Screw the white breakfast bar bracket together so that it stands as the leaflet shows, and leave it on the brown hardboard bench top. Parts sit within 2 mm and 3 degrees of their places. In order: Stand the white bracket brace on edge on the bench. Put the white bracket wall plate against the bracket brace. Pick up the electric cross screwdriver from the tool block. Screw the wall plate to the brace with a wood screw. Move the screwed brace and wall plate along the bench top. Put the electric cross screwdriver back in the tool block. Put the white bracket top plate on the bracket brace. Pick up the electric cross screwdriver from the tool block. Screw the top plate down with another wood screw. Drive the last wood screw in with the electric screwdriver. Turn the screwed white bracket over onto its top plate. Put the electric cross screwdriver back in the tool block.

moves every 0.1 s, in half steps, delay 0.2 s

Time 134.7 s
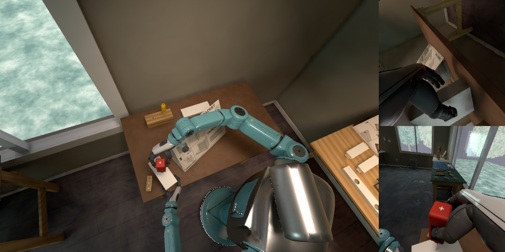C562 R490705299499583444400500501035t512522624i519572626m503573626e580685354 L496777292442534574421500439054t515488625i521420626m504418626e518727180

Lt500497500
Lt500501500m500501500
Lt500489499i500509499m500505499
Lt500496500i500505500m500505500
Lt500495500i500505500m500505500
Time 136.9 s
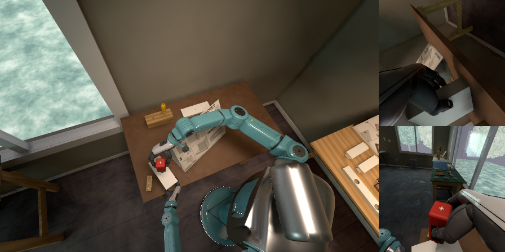C562 R490705299499583444400500501035t512522624i519572626m503573626e580685354 L496777292442534574421500439025t515475624i524435625m504434625e518727180

R504504501
R500504500 Lt506457479
R500506500
R500506500
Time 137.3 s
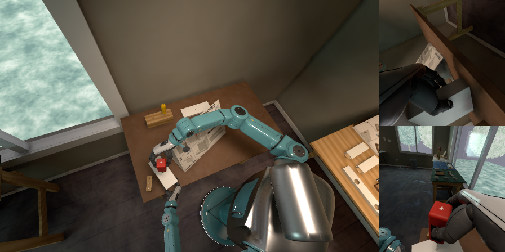C562 R491706299499583444400500501035t512522624i519572626m503573626e580686355 L496777292442534574421500438025t515475624i524435625m504434625e518727180

hold
hold
Li495529487
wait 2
R500504500
R500508500
R500512500
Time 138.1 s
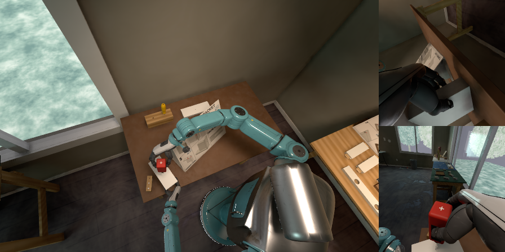C562 R491707299499583444400499501035t512522624i519572626m503573626e580686355 L496777292442534574421500439025t516475624i524435625m504434625e518727180

R500514500
R500518500t505543481m501483494
R499522502
R499524502
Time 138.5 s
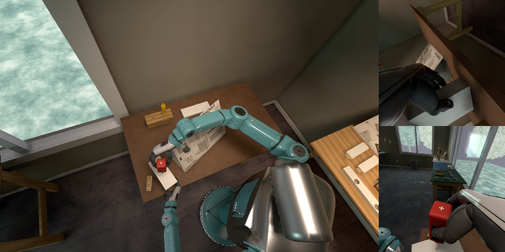C562 R491707299499582443400499501035t511523624i519572626m504574626e580687355 L495777292442534574421500439025t516475624i524435625m504434625e518727180

R499528502t509541483m501481493
hold
hold
hold
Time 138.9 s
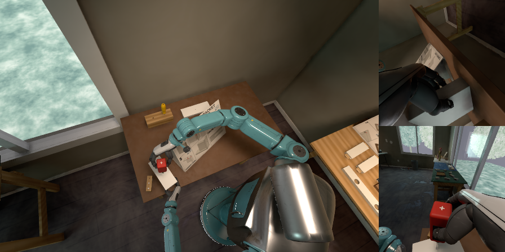C562 R491707299499582443400499499035t509523623i520572626m505575626e580687355 L495777292442534574421500439025t516475624i524435625m504434625e518727180

hold
hold
Lt506456479i496529486m501515493
hold
hold
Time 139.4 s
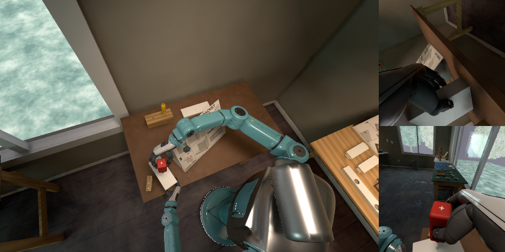C562 R491707299500582443400499499035t509523623i520572626m505575626e580687355 L495777292442534574421500439026t516475624i524435625m504434625e517727180

Lt508456479i500527488m501514494
hold
hold
Li495529486
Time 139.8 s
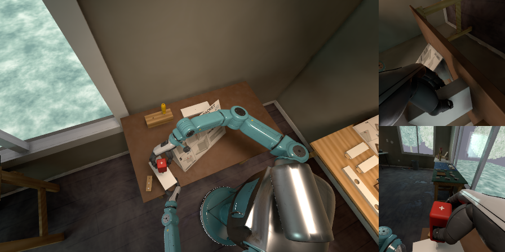C562 R491707299500582443400499499035t509523623i520572626m505575626e580687355 L495777292442534574421499439025t516475624i524435625m505435625e517727180

hold
hold
Li500527488
hold
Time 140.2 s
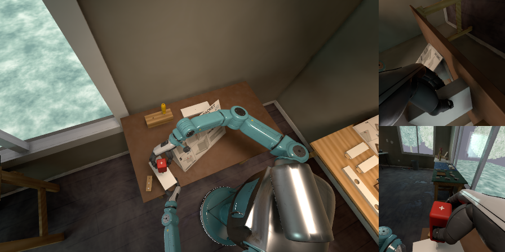C562 R491707299500582443400499499035t509523623i520572626m505575626e580687355 L496777292442534574421499439025t515475624i519435625m505435625e517727180

hold
Li503526490
hold
hold
R497518503 Li498528487
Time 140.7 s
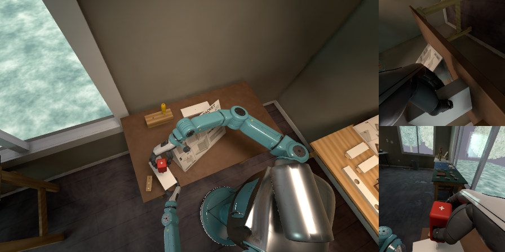C562 R491707299500582443400499499035t509523623i520572626m505575626e580687355 L495777292442534574421499439026t516475624i521435625m505435625e517726180

R497510503
R496506501
R498502499 Li502526489
hold
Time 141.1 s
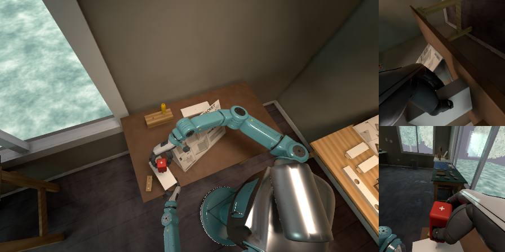C562 R491707299500582443400500500035t510523623i520572626m505574626e580687355 L496777292442534574421499439025t515475624i518435625m505435625e517727180

R499502502
Li496528487
hold
hold
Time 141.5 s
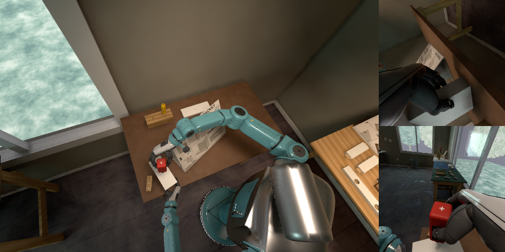C562 R491707299500583443400500500035t510523623i519572626m505574626e580686355 L496777292442534574421499439026t518476625i525436625m506435625e517726180

R500478500 Lt503476493i498515495m500507498
R504458501500500500500 Lt501500500i501500500m501500500
R523450507499494502500 Lt501501500i501499500m500499500
R546464519499488502500 Lt501501500i501499500m500498500
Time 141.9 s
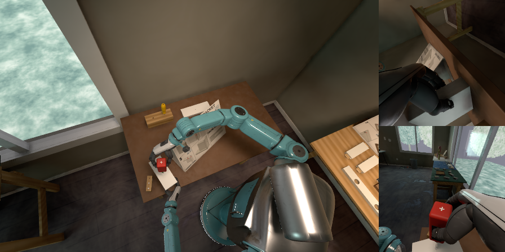C562 R491704299500583444400500500036t511522623i519572626m504574626e580686355 L496777292442534574421499439026t516476625i522435625m505434625e517727180

R573492529499482502500 Lt501501500i502499500m500498500
R588518532500478500500t506542483i501470489 Lt501502500i502498500m500498500
R595532532501476498500 Lt500507499i501491500m500492500
R591532529501478498500 L503498499t499510499i499485500m499487500
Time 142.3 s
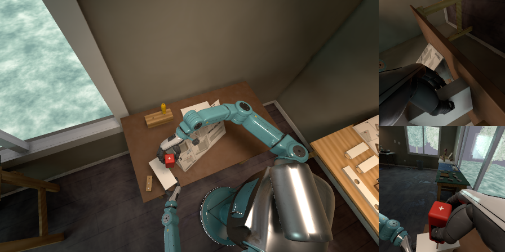C562 R505701304505583444401499489036t511522624i519572626m504573626e589686364 L496777292442534574421500439032t517479625i524432625m506431625e517727180

R573526521498482499500 L513492485t498513500i498483500m499483500
R552518514498486499500 L524486470t499515500i498483500m499482500
R527510507 L532482458t499516500i498483500m499482500
R510504503501496498500 L536478453t500517500i499484500m499482500
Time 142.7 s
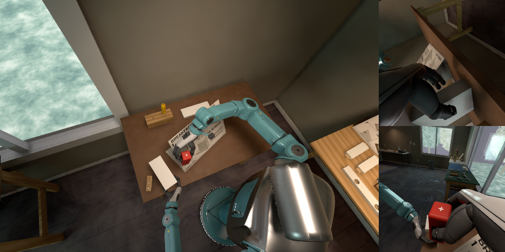C562 R520706309512583445403499477036t510522624i520571625m504573626e598691371 L497776290442534574421500439059t516490624i523416626m505416625e518726178

Rt506542482 L536470453501502496500t500513499i499491500
R500498500 L532458453501504492500t500507499i499494499
L520436458502510486500
L508416463502514480500
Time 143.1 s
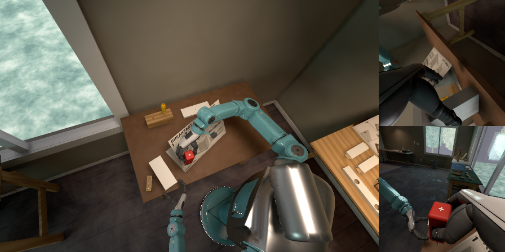C562 R522707309514583445403500475035t509522623i520571625m504574626e600693372 L505769279444536575420502440096t515510624i521398625m504396625e522720165

L500404468502516475500
L495402475498516472500
L490414493490514472500
L481432513481510475500e472444521
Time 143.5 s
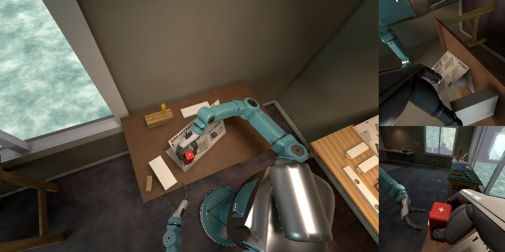C562 R522707309514583445403500475035t508522623i520571625m505574626e600693372 L507750272458543580416516448096t515510624i521396625m504396625e518701159

L475458532470506482500e461454544
L473480544466502487500e452450565
L471492552466498489500
L471496552465496491500
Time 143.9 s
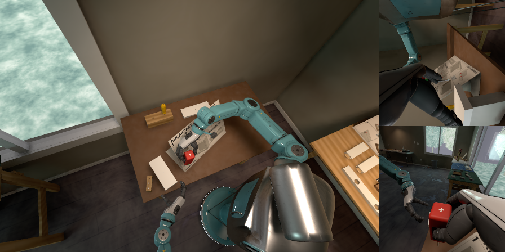C562 R522707309514583445403500475035t508522623i520571625m505574626e600693372 L503741276469560574416518449096t515510624i521396625m504396625e513693163

L473498552463498492500
L473498552464498493500
L471498552466498494500
L475498547468498494500
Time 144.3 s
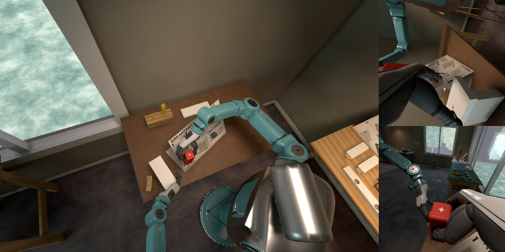C562 R522707309514583445403500475035t508522623i520571625m505574626e600693372 L498741287472579555417509445096t515510624i521396625m504396625e504680181

L482498538475498494500
L487498527482498496500
L494500513490498499500
hold
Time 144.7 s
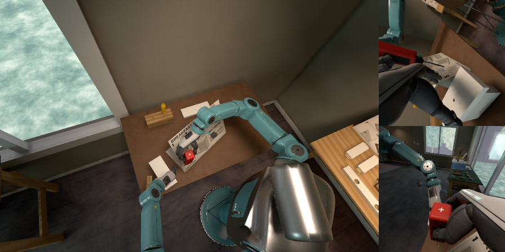C562 R522707309514583445403500475035t508522623i520571625m505574626e600693372 L493741295475589537418501443096t515510624i521396625m504396625e501672201

L500498500
hold
hold
L496516507t500495501i500505501m500505500
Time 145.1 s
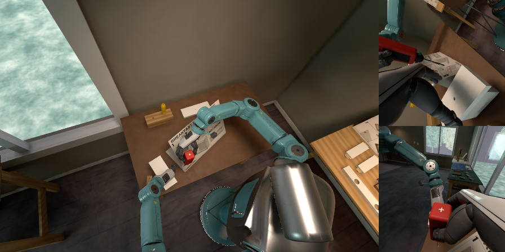C562 R522707309514583445403500475035t508522623i520571625m505574626e600693372 L493741296475590534418499442096t515510624i521396625m504396625e501671205

L492534512500498500500
L491542516t500497501i500501501m501500500
L489538513t500489501i500505501m500502500
L490534512t500499500i500501500m500501500
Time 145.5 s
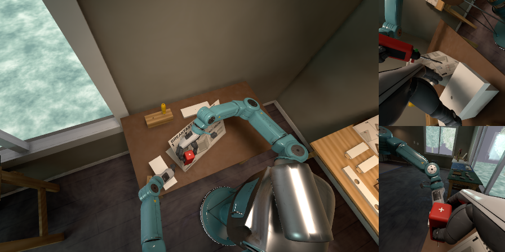C562 R522707309514583445403500475035t508522623i520571625m505574626e600693372 L491746298475591534419499442091t515506625i521401626m504400625e501673207

L493528510t500492501i500505501m500504500
L496516507t500505499i500498499m500501500
hold
Lm500499500
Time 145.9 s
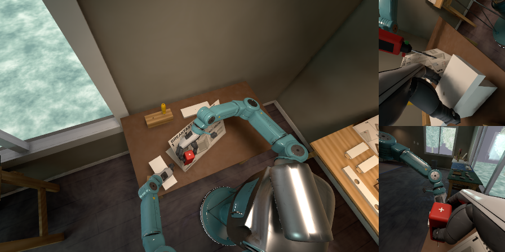C562 R522707309514583445403500475035t508522623i520571625m505574626e600693372 L490752300475591534419500441083t515500626i521403626m504401625e500678210

hold
Rt509542482m500482494
Lt500496500i500505500m500505500
hold
Lt500496500i500505500
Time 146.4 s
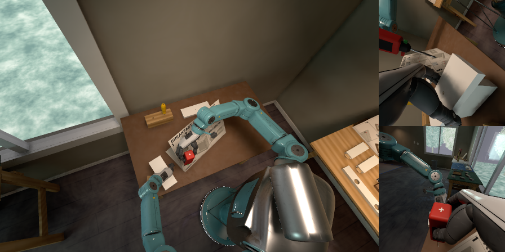C562 R522707309514583445403500475035t508522623i520571625m504574626e600693372 L489753300475590534419499441087t515504625i521402625m504402625e500679211

Lt500496500i501505500m500505500
Lt500496500i501505500m500505500
Li500505500m500505500
Lt500501500i500505500m500505500
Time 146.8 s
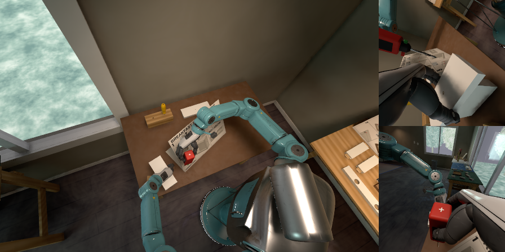C562 R522707309514583445403500475035t508522623i520571625m504574626e600693372 L489753300475590534419499441076t515499625i521409625m504408625e500679211

Lt500493501m500502500
Lt501474499i499516500m500507499
Lt502456493i499526497m500512498
Lt503452491i499530496m500515498
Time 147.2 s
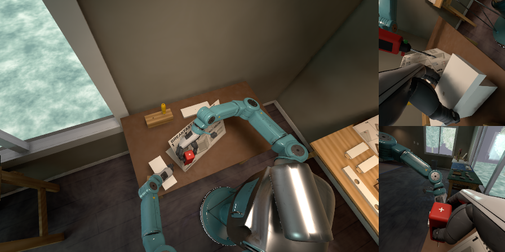C562 R522707309514583445403500475035t508522623i520571625m504574626e600693372 L490753300475590534419499441073t515499625i521412625m504411625e500679211

Lt503453490i499532495m500517497
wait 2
L500500500500504500500
L498500499501510498500
L499500497501514498500
L497500497500514500500
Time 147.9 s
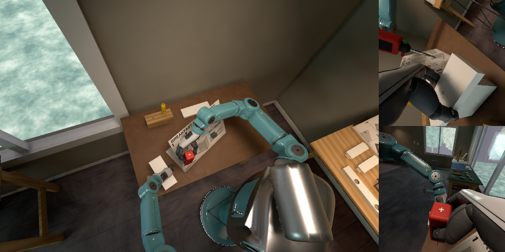C562 R522707309514583445403500475035t508522623i520571625m504574626e600693372 L489753300475591535418499443069t516496625i521412625m504411625e500679211

L496500499500514500500
L498500499500514500500
L498500499502512501500
L498500499500512500500
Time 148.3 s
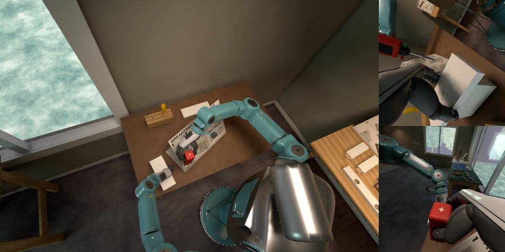C562 R522707309514583445403500475035t508522623i520571625m504574626e600693372 L489753300480591537412500453069t516496625i520412625m504411625e500682213

L497500497500512500500
L498500499500512500500
L498500499500508500500
hold
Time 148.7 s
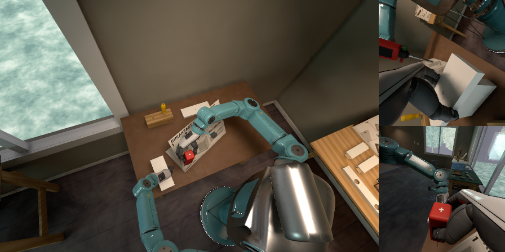C562 R522707309514583445403500475035t508522623i520571625m504574626e600693372 L489753300483590539408499460069t516496625i520412625m504411625e501683214

hold
L493498517
L484496537500502500500t501454490i500532495
L475494557502504501500
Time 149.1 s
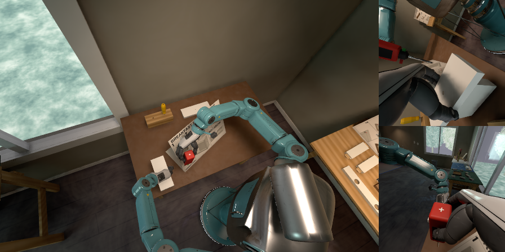C562 R522707309514583445403500475035t508522623i520571625m504574626e600693372 L488753300483591539408499462069t516496625i520412625m504411625e501683215

L474494561504502501500
Rt510543482 L486492538513502506500
L498490508520500509500
L502488486525500512500
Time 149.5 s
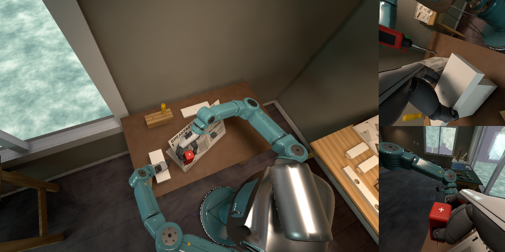C562 R522707309514583445403500475035t508522623i520571625m504574626e600693372 L484752311484590541407500463069t515496625i521412625m504411625e503687228

L508490482525500512500
L511494478526500510500
L514496471526500510500
L515498465526500510500
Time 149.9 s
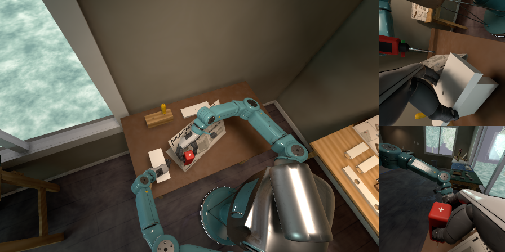C562 R522707309514583445403500475035t509522623i520571625m504574626e600693372 L484751310477580556407499463069t515496625i521412625m504411625e501688218

L516500463526500510500
L518504462526500510500
L517506461526502510500
L517510461526502510500
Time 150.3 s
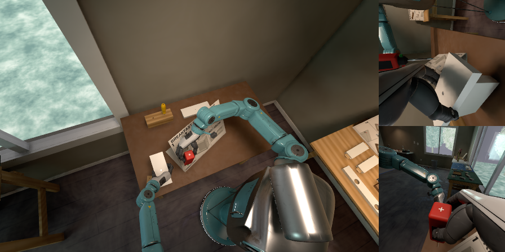C562 R522707309514582445403500475035t509522623i520571625m504574626e600693372 L487751303471566569407499463069t516496625i521412625m504411625e500692203

L516514463525500512500
L517516466525500512500
L517520466526500510500
L515524467526500510500
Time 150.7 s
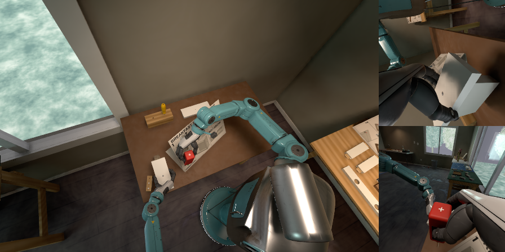C562 R522707309514583445403500475035t509522623i520571625m504574626e600693372 L490752296467550580407498463069t515496625i521412625m504411625e503700188

L515526467525500512500
L514528469524500512500
L514532471524500512500
L513528473526500510500
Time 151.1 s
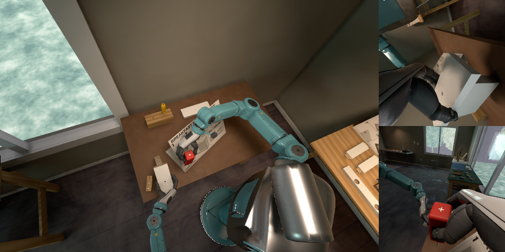C562 R523707309514583445403500475035t509522623i520571625m504574626e600693372 L493755289464532588407498462070t514496625i521412625m504411625e510710178

Rt508543482m501483495 L513528473526500510500
L512528475525500512500
L512530476525500512500
L510530480525500512500e527540502
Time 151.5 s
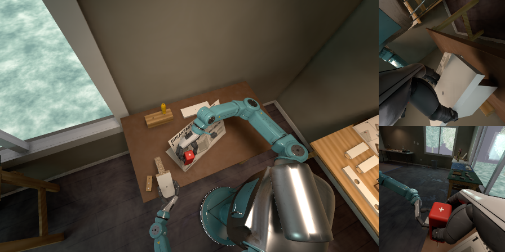C562 R522707309514583445403500475035t509522623i520571625m505574626e600693372 L496761282462510592407499462070t514496625i521412625m504411625e519723171

L510530482525500512500
L511530487525500512500
L511532487524500510500
L509532490522500509500
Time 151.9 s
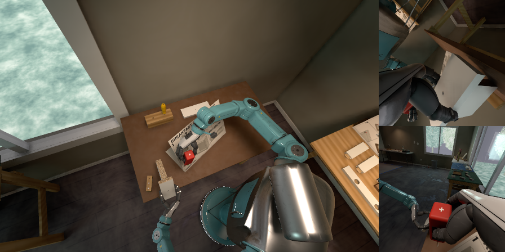C562 R522707309514583445403500475035t509522623i520571625m505574626e600693372 L498766278463490592407498462070t514496625i521412625m504411625e525731173

L509532492522500509500t504453490
L506528494520500509500
L506524495517500507500
L505524497515500507500
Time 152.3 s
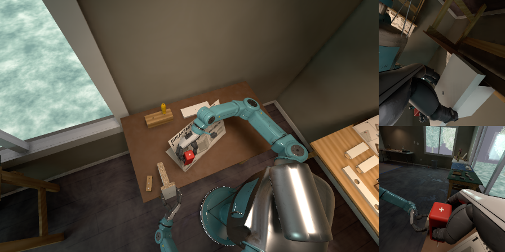C562 R522707309514583445403500475035t509522623i520571625m505574626e600693372 L499772276464474590408499462070t515496625i521412625m504411625e529738177

L505526497517500507500
L503524499515500507500
L503522499513500506500
L503512499
